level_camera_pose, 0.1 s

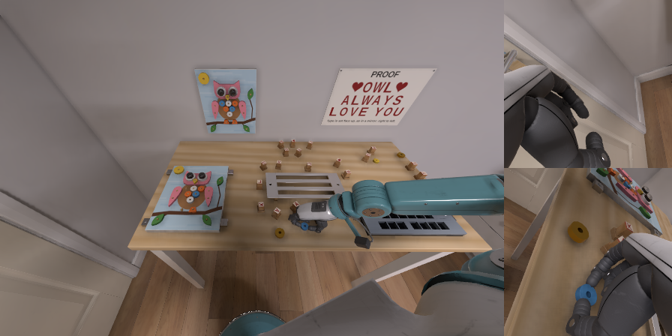R 168 521 240, 0 100 0, -94 0 35, 9, tips 18 29 106, 18 64 108, 6 43 66. L -527 354 -10, 0 100 0, 50 0 -86, 12, tips 17 -28 107, 17 -66 108, 7 -44 74. Base. Head -20 46. Camera 520, 0 72 70, 100 0 0
R542630310500600500406500535009t500500500i500500500m500500500 L368588248500600500550500414012t500500500i500500500m500500500 B500500500 E500500

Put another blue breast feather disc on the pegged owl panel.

R541626310500600500406500535000t500504498i501494498m500500498 L368588248500600500550500414011m500500499 E501500
